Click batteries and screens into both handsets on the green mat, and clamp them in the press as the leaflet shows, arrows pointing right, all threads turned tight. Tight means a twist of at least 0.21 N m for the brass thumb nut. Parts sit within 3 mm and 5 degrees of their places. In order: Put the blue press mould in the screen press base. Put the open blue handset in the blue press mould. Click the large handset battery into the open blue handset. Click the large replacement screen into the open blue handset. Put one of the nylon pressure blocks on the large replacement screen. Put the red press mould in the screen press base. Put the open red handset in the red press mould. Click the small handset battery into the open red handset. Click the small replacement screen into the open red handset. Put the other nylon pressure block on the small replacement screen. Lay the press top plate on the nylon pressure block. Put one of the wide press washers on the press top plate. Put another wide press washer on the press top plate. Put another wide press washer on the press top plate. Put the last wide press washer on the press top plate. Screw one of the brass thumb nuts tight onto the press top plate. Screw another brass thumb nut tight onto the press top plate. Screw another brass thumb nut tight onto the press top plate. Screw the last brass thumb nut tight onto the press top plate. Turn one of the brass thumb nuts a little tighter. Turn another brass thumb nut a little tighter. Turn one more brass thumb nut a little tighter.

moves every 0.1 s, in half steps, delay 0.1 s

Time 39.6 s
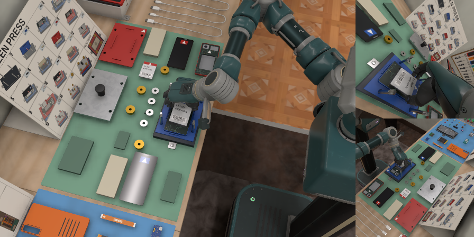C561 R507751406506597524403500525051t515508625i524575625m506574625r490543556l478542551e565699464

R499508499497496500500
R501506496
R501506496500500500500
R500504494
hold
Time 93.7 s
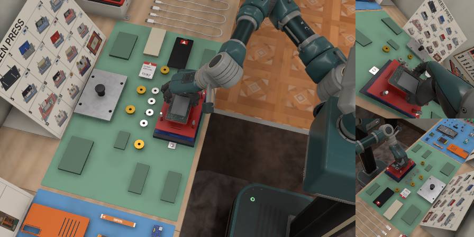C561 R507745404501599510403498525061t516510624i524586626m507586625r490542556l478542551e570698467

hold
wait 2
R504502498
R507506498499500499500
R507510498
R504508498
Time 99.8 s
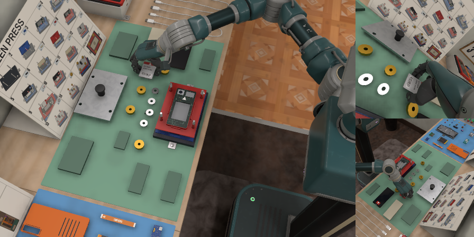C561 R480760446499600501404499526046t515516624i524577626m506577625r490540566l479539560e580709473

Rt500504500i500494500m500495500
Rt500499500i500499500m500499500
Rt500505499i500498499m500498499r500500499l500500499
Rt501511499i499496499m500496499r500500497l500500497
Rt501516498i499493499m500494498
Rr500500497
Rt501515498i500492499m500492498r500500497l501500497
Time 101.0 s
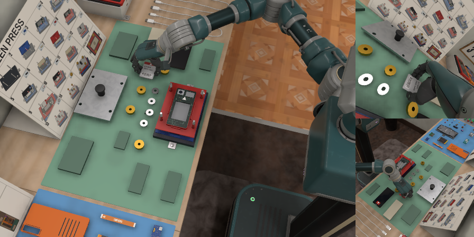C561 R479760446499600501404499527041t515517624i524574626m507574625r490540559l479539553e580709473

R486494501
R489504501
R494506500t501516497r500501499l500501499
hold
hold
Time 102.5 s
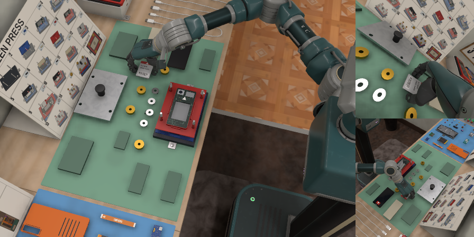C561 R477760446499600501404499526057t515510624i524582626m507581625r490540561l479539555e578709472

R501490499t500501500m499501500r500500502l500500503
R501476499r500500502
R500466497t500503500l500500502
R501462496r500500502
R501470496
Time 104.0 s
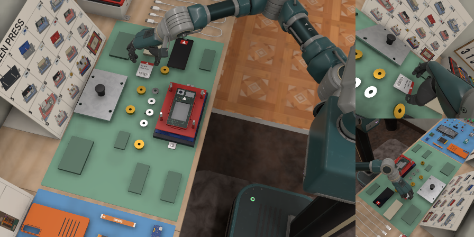C561 R478753452499600501404499526058t515510624i524583626m506583625r490540565l479539559e581706473

hold
R501518499
R501536499
R503540497
R503526497e500506500
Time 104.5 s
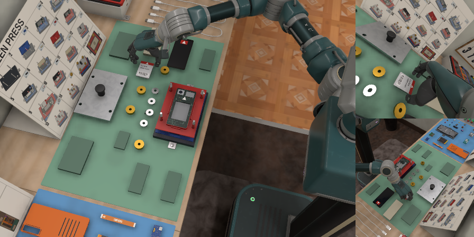C561 R478759452500600501404499526058t515510624i524583626m506583625r490540565l479539559e581708473

R503514497e500502500
Re500500500
hold
hold
Rt500505500i500495500m500495500
hold
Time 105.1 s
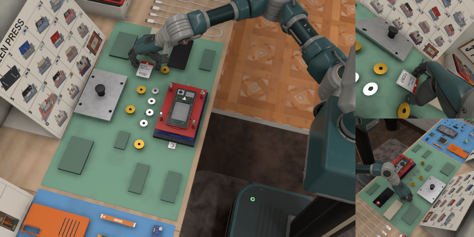C561 R478760451499600501404499526057t515510624i524582626m506583625r490540565l479539559e581708473

Rm500495500
Rt500505500i500495500m500495500
Ri500494500m500495500
Rt500505500m500495500
Ri500494500m500495500
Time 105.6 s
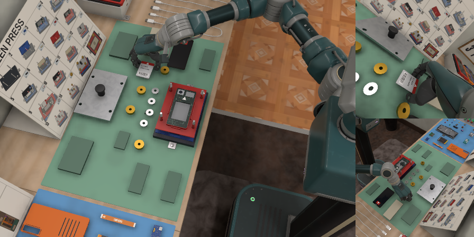C561 R479760451500600501404499526046t515514625i524575626m506575625r490540565l479539559e581708473

Rt500505500i500499500m500495500
Rt500501500m500495500
Rt500505499i499497499m500499499
Rt501511499i499494499m500497499r500500498l500500498
Rt501517498i499492499m500495498r500500497l501500497
Rt501517498m500494498
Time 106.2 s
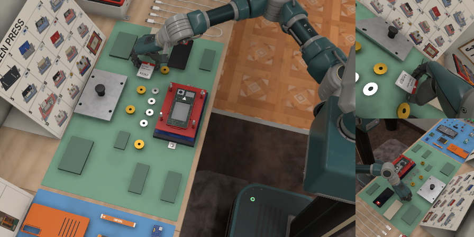C561 R479760451500600501404499526042t515514625i524572625m506571625r490540564l479539558e581708473

Rt501517498i499492499m500493498r500500497l501501497
Rt501517497i499491498r500500497
Rl500500498
Rm500493498r499500497l500500498
R500492497
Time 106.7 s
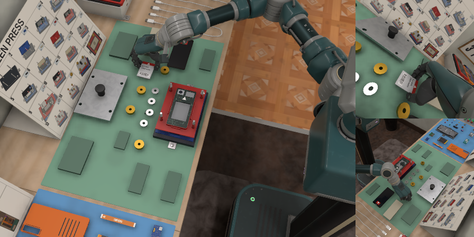C561 R479760451500600501404499526041t515515624i524571626m506571625r490540559l479540554e581708473

R500480497r500501497l500501498
R500458497
R503438497
R505420491501500501500r499501499l500501499
R512408481503498500500
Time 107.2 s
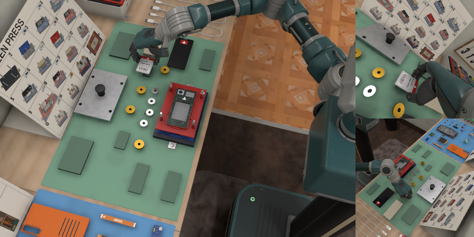C561 R479749451499600501404499526041t515515624i524571626m506571625r490541557l479541552e581705473

R523416459507498498500
R539440433511500497500r500501499l500501499
R552468415514500496500
R557490406515500495500e490476493
R559504405515500495500e478480488
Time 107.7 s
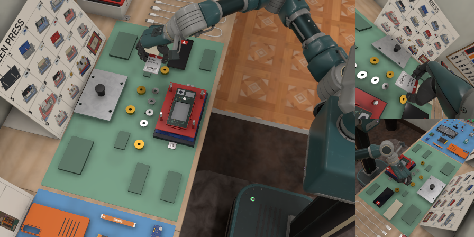C561 R489736435501599511403498526041t515515624i524571626m506571625r490542556l478542551e580698472

R557508404515500495500
R557508406515500495500
R555510409515500495500
R550514418514500494500
R543522431511500494500
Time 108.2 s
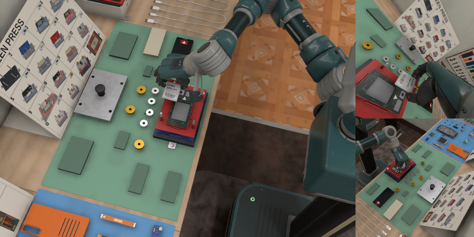C561 R503738413504597524403498526041t515515624i524571626m506571625r490542556l478542551e568694466

R533528449508500497500
R521532468
R510526482501500499500
hold
hold
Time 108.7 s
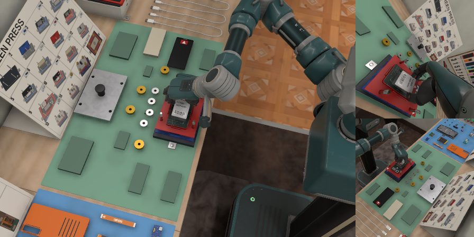C561 R507744405506596528403498526041t515515624i524571626m506571625r490542556l478542551e562695462

hold
R499504499499496501500
R497510500499494501500
R499512501
R500510497
R501506496
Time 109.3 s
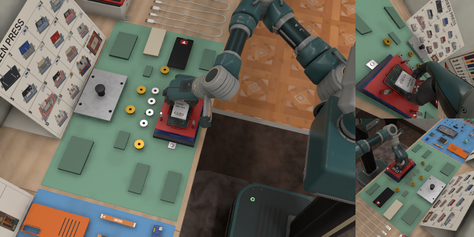C561 R507746406504596527403498523041t515515624i524571626m506571625r490542556l478542551e563697463

R501504496
R501504496
hold
hold
hold
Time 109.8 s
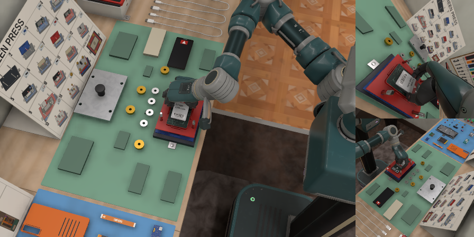C561 R507747405504596527403498523041t515515624i524571625m506571625r490542556l478542551e563697462

Rt501508499i500496499m500496499
Rt501500500i500499500m500499500
Rt500499500i500501500m500501500
Rt500499500i500502500m500502500
Rt500499500i500503500m500503500
Rt500498500i500503500m500503500
Rt500493500i500512500m500510500r500500503l501498502
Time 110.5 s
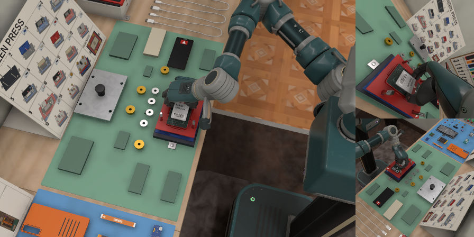C561 R507747405504596527403498523046t515512624i524573625m506574625r490542556l478542551e563697462

Rt500495500i500514500r500499504l500499503
R500500497t500499500i500515500r500497504l501498505
Rt500502500i500515500r500499505l500499503
hold
Ri500498500r500500504l501499503
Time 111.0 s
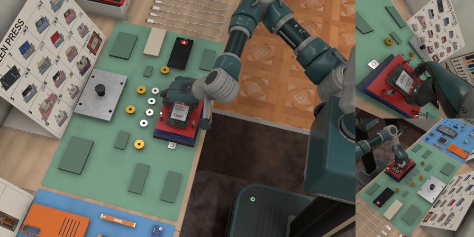C561 R506748405505596527403498523062t515509624i524589625m506583626r490540562l478540556e563697462

R507492495499500501500t500501500i500494500r500500502
R514482494496500502500r500500502
R522478490489500503500i500497500r500500502l500500502
R528486484480502504500
R530494481475504504500
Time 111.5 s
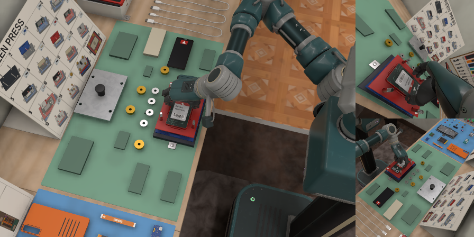C561 R509745404503598522403497523058t515510624i523584625m506583626r490540566l479539559e566697465

R529498483473504503500
R525498485478502504500
R521498486482502502500
R514500488487502502500
hold
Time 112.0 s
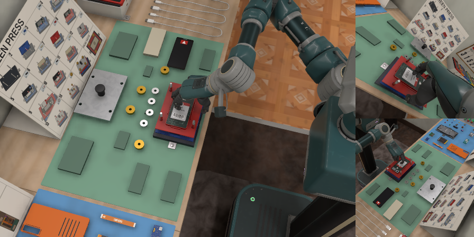C561 R515744400500600502404500526058t515510624i523584625m506583626r490540566l479539560e573700469

hold
hold
R501510499
R500520500
R500522500
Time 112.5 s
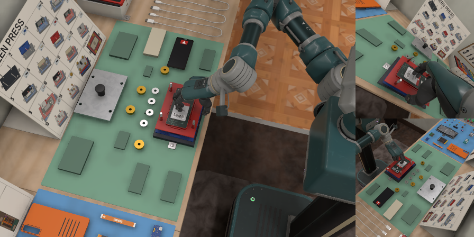C561 R515747399500600501404500526058t515510624i523584625m506583626r490540566l479539560e573701469

R501516499
R503512497
R503514497
R503518497m500501500
R503522497
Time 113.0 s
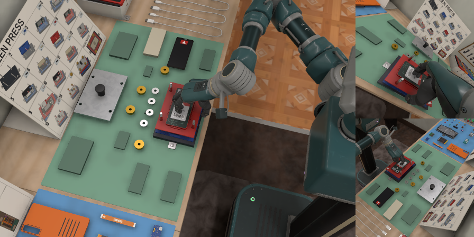C561 R515748400498600501404497527058t515510624i523583625m506582625r490540566l479539560e573702469

R503526497
R503528497m500502501
R504528498i501501501
R504528498m500503502
hold
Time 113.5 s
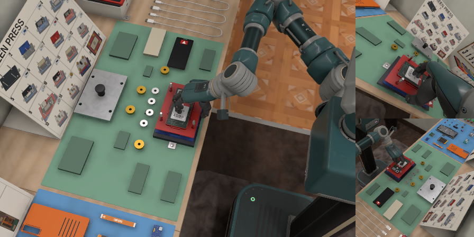C561 R515749399495600501404495527057t515510624i523582625m506582624r490540566l479539560e573703470

Ri501502501m500504502
R503526497499498489500
R504514498
R506498497m500505502e501484499
R506478497m500504502e503478500
R507458495
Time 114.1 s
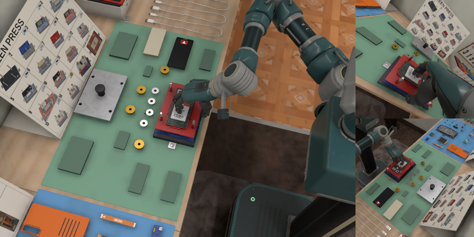C561 R515748399498600501403498526059t515510624i524584626m506585626r490540566l479539560e573701469

R507452495i500499500m500499500
R507460495m500497499
R504478498
hold
hold
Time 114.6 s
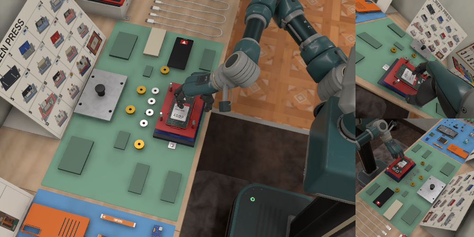C561 R516740399500600501403500526059t515510624i524584626m506584626r490540566l479539560e574697469

R501500496
R501496499t500497500i500503500m500503500
R500478508t500492500i500508500m500508500
R497462524
R493468556
R489488584
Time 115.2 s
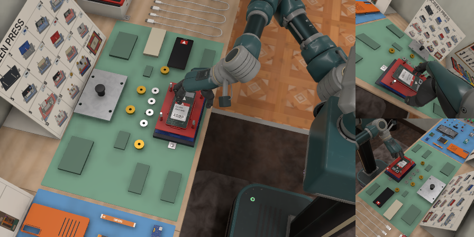C561 R516735403500600501403500526073t515503625i524591626m506591626r490540566l479539560e579696472

R488508603t500499500
R487522604
R486526606
R486528606
R486526606
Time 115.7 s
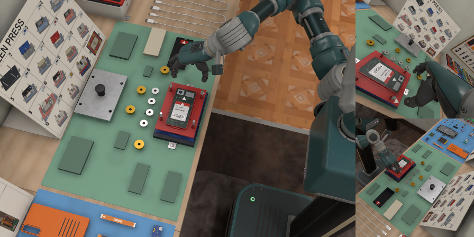C561 R512738430501600501403500526075t515502624i524591626m506592626r490540566l479539560e600703478

R486526606
R487526604
R488526600
R489528587
R491532570
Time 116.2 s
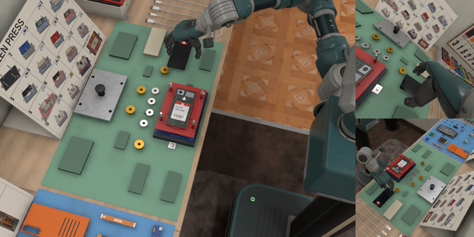C561 R509746458501600501403501526075t515502624i524591626m506592626r490540566l479539560e611706479

R495534544
R497532524
R500520508
R501508501501502501500
hold
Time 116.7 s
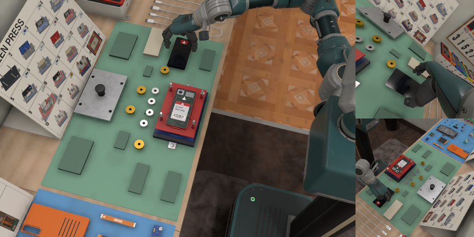C561 R508753467501600501403501526075t515502624i524591626m506592626r490540566l479539560e612707479

hold
R501518496
R501534496e503500503
R503538497
R501526499
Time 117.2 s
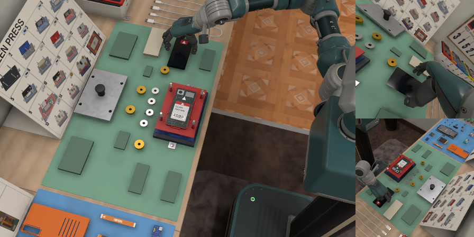C561 R508758466501600501403500526075t515502624i524591626m506592626r490540566l479539560e612708479

R501516499
hold
hold
Rt500505500i500497500m500495500
hold
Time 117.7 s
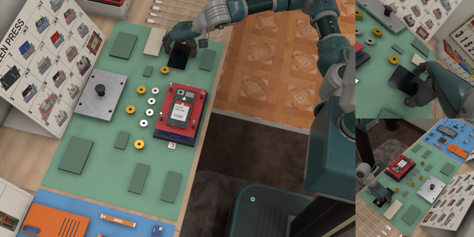C561 R507760467500600502404500526072t515504624i524590626m506591625r490540566l479539560e612708479

hold
R503500497t500504500i500497500m500495500
Rt500504500m500495500
Rt500504500i500497500m500495500
Rt500504500i500497500m500495500
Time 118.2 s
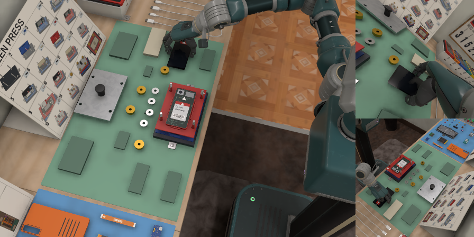C561 R508760467500600501404500526062t515509624i524586626m506586625r490540566l479539560e612708479

Rt500504500i500497500m500495500
Rt500499500i500497500m500495500
Rt500499500i500501500m500499500
Rt500504500i499500500m500498500r500500499
Rt500510500i499498500m500497500r500500497l500500498
Rt500512499i499496499m500495499l501500497
Rm500494499r500500497
Ri500495500m500493499r500500497l501501497
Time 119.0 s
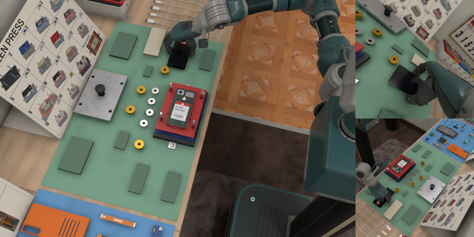C561 R508760467500600501404500526059t515511624i523585625m506585625r490540564l479539557e612708479

Ri500494500r500500497
Rr500500497l500500498
Ri500495500r500500497l500500498
hold
R503494497r500501497l500501498
R503480497
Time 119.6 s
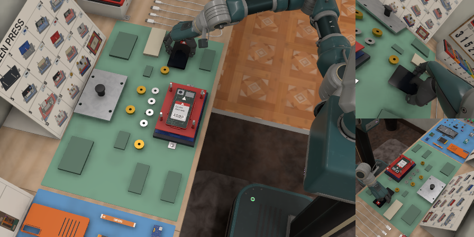C561 R508761467500600501404500526059t515510624i524584625m506584625r490540559l479540553e612708479

R500458497
R500438497r499501499l500501499
R499424486
R500416467
R501424442503498500500t501511500r500501499l500501499
